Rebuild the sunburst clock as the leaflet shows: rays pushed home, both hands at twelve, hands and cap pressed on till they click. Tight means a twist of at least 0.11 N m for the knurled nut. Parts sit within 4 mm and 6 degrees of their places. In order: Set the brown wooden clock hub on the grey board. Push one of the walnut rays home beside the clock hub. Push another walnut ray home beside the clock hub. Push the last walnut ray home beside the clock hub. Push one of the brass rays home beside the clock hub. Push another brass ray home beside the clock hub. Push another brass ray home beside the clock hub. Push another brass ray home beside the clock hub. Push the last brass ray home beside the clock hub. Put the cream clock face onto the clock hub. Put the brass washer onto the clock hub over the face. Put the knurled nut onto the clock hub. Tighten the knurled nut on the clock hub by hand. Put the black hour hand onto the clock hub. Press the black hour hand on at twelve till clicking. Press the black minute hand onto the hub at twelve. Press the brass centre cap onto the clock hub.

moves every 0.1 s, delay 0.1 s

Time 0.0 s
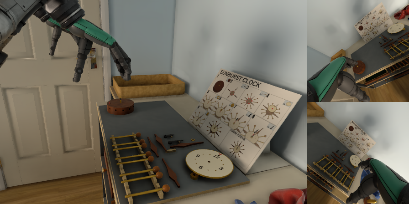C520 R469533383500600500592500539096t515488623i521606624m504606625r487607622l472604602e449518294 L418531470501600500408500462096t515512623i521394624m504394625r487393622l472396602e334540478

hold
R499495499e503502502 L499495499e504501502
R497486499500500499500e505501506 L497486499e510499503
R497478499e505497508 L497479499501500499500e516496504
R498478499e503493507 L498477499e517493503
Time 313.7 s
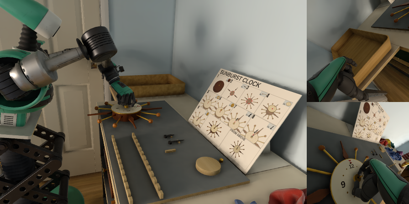C520 R471601502501600501583500444010t517529607i518562608m506545563r490543556l478542550e457521438 L432592616500600500400500496062t515506624i515401625m506457574r490460566l478461560e330557590

R498500500500544501500
R498500500500534500500e501520511
R499500500500528500500
R498500500500527501500e488488516
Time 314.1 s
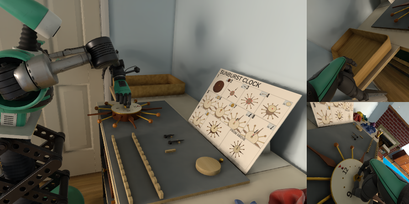C520 R470601502500600500533500405010t517529607i518563608m506545563r490543556l478542550e457529447 L432592616500600500400500496062t515506624i515401625m506457574r490460566l478461560e330557590

R498500500500527500500e471462527 Le500501500
R499499500500526499500e463459531
R500499500501518499500e474476520
hold
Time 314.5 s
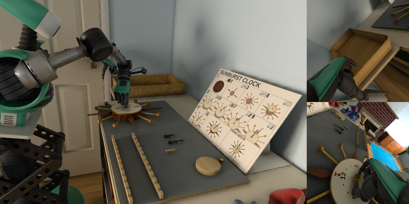C520 R470601503500600499495499400010t518529607i518562608m506545563r490543556l478542550e448520456 L432592616500600500400500496062t515506624i515401625m506457574r490460566l478461560e330557590

Rt499505497i501492497
Rt499504497
Rt499502498i501495498
Rt500501499i501498499
Rt500499500i500501500
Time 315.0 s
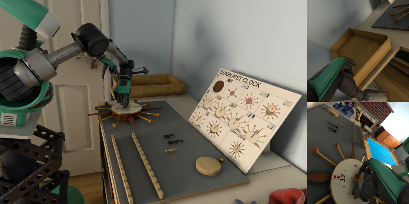C520 R470601503500600500488500401010t517529607i518563608m506545563r490543556l478542550e446518458 L432592616500600500400500496062t515506624i515401625m506457574r490460566l478461560e330557590

Rt500499500
Rt500498500i499502500
Rt500497500i500502500
Rt499495499i499506499m500500501r500499501l500500501
Rm500499505r500498504l500499503
Rt499498499m500500506r500499503l501497504
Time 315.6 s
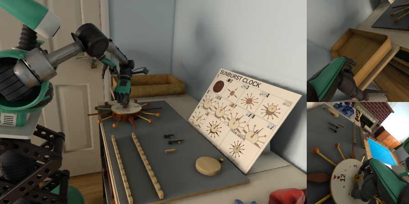C520 R470601502500600500489500401017t517524607i517567608m506545563r490542556l478542551e446518458 L432592616500600500400500496062t515506624i515401625m506457574r490460566l478461560e330557590

R500499500m500500506r500499507l501498505
R500499500500499500500t500501500m500500506r500499505l500499503
R500499499500490500500m500499505r500500504l500500502e503499496
R500500499500479500500r500500502l500500502e508500490
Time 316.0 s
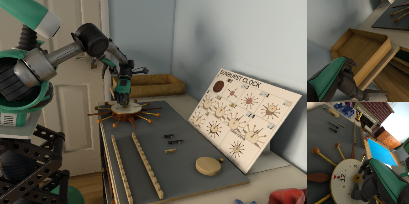C520 R470601503500600500490500400019t516523606i517570608m506544571r490541563l478539556e446518458 L432592616500600500400500496062t515506624i515401625m506457574r490460566l478461560e330557590

R500501498500464501500r500500502e515502481
R500501499500452501500m500500501l501500502e522507471
R501500499500446500500l501500502e520504469
R502499500500445499500r500500501
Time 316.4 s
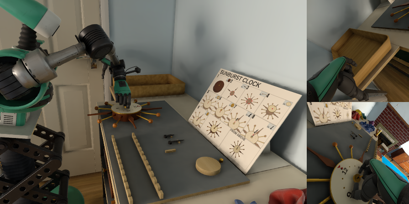C520 R470601502499600500543501410018t517524606i517570608m506544574r490541565l478539558e451519450 L432592616500600500400500496062t515506624i515401625m506457574r490460566l478461560e330557590

R501499500500445499500e510490465
R500499500500445500500e512494459
R501500499500445500500e517507452
R502500499500444500500
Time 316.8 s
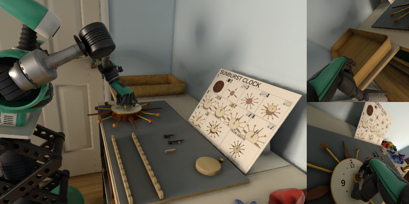C520 R471601502500600500597500476018t517524606i517570608m506544574r490541566l479539559e457518431 L432592616500600500400500496062t515506624i515401625m506457574r490460566l478461560e330557590

R502500500500445501500
R501500500500445501500
R501501500501445501500e501506450
R501501500501445501500
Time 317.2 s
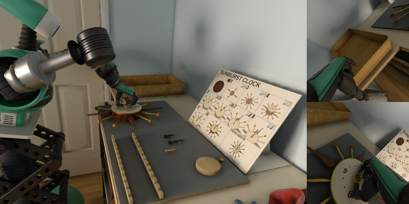C520 R471601502500600499590500543018t517524606i517570608m506544574r490541566l479539559e460520416 L432592616500600500400500496062t515506624i515401625m506457574r490460566l478461560e330557590

R501500500501450500500
R502500500501457501500e498505477
R502501500501462501500
R502500501501464501500e504520488
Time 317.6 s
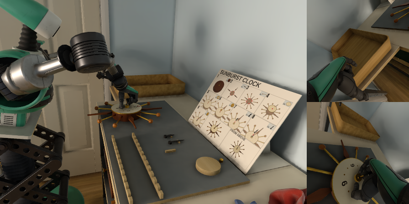C520 R471601503501600499537500593018t517524606i517570608m506544574r490541566l479539559e459523401 L432591616500600500400500496062t515506624i515401625m506457574r490460566l478461560e330557590

R501500502501464501500e509539489
R501500501500463501500e511553494
R500501500500459501500e510558502
R499502500500453501500
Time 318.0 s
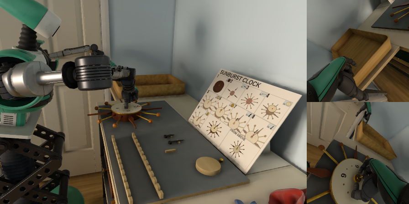C520 R471601503501600500492500600018t517524606i517570608m506544574r490541566l479539559e462535398 L432592616500600500400500496062t515506624i515401625m506457574r490460566l478461560e330557590

R499501501500449501500
R498499502500446501500
R498500501500444501500
R498500501500443500500e501505554
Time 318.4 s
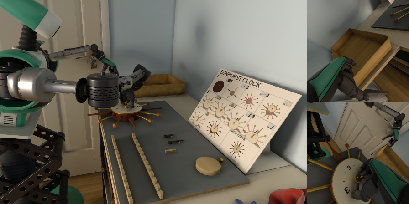C520 R471601503500600501429500570018t517524606i517570608m506544574r490541566l479539559e465550407 L432591616500600500400500496062t515506624i515401625m506457574r490460566l478461560e330557590

R498500500499444500500e498495558
R499499500499444499500
R499499500499444499500e490493553
R499499500499444499500
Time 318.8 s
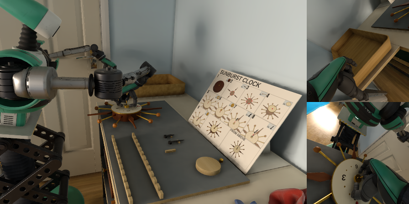C520 R471601503500600502400500499018t517524606i517570608m506544574r490541566l479539559e465551428 L432592616500600500400500496062t515506624i515401625m506457574r490460566l478461560e330557590

R499499499498444499500e486483542
R499499499498444499500e486478534
R500498499499452498500e489476524
R501499499499462498500e492481514
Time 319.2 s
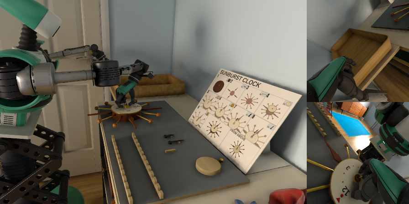C520 R470601503499600501435500424018t517524606i517570608m506544574r490541566l479539559e459544447 L432592616500600500400500496062t515506624i515401625m506457574r490460566l478461560e330557590

R501499498499477499500
hold
R501499500
R501499500500500499500
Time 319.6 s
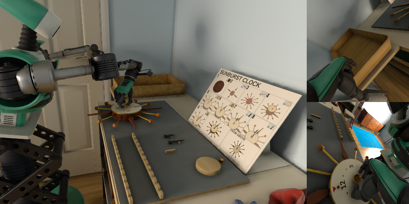C520 R470601503499600500452500412018t517524606i517570608m506544574r490541566l479539559e458541449 L432592616500600500400500496062t515506624i515401625m506457574r490460566l478461560e330557590

hold
hold
R500500500
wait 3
R500500499t501504500i501496500
R501501499t501505500i501495500
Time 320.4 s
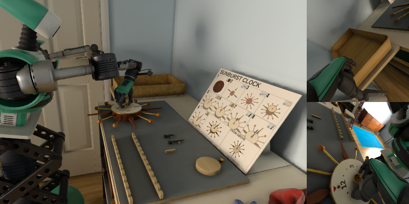C520 R470601503500600500452500412018t517524606i517570608m506544574r490541566l479539559e458541449 L432592616500600500400500496062t515506624i515401625m506457574r490460566l478461560e330557590

hold
Rt500498500i500495500
R500500499i500495500
Ri500495500
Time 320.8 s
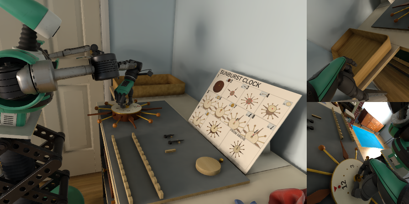C520 R470601503500600500452500412012t517527606i518565608m506544574r490541566l479539559e458541449 L432592616500600500400500496062t515506624i515401625m506457574r490460566l478461560e330557590

Rt500501499i500499499
R500500500500502500500t500505499i500498498m500500498r500500498l500500498
R500500501500511500500t500504499m500500497r500500497
R500500500500522500500t501504499i501497499l501500497
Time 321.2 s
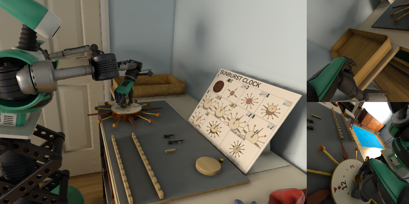C520 R471601502500600500450500414012t517526606i518562607m506544573r490541565l479539558e458542448 L432592616500600500400500496062t515506624i515401625m506457574r490460566l478461560e330557590

R500500500500537500500i501495499m500500497r500500497e506507490
R500500500500549500500t500503499m500500497r500500497l501501497
R501501500500555500500t500504499i501494498m500500497e512504469
R501501499501556500500t500505498i501493497m500500497r500500497l500500498
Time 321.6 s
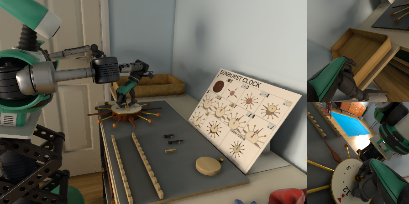C520 R471601503500600500417500444011t518528606i518563608m506544570r490541562l479539556e460544444 L432592616500600500400500496062t515506624i515401625m506457574r490460566l478461560e330557590

R501501499501556500500i501492496m500500497l500500498
R501501499500556500500t500506497i501491496m500500497r500501497l500500498
R501501499500556500500t500507497i502490496m500500497l500501498e506499445
R502501499501557500500i502491496m500500497r500501498
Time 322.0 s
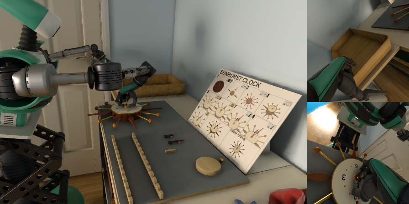C520 R471601503500600500402500519010t518528607i518563608m506544566r490541559l479540553e465545427 L432592616500600500400500496062t515506624i515401625m506457574r490460566l478461560e330558590

R502501498501557499500m500501498r500501498l500501499e498487446
R501502498501556499500
R501501498501553500500e492475463
R501501498501550500500
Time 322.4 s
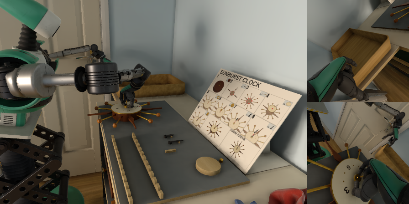C520 R471601503501600499445501583010t517529607i518563608m506545563r490542557l478541551e464540407 L432592616500600500400500496062t515506624i515401625m506457574r490460566l478461560e330557590

R501501498501544500500e489461488
R501501498501537499500
R501500498500533499500
R500500498500531500500e488465511
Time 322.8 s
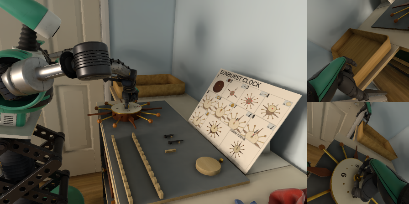C520 R472601503500600500510500600010t518529607i518564608m506545563r490542556l478541551e458522401 L432591616500600500400500496062t515506624i515401625m506457574r490460566l478461560e330557590

R500501498500531500500e494483508
R500501498499532500500e502503503
R500501498500534500500e508518502
R500501498500540500500e510520507
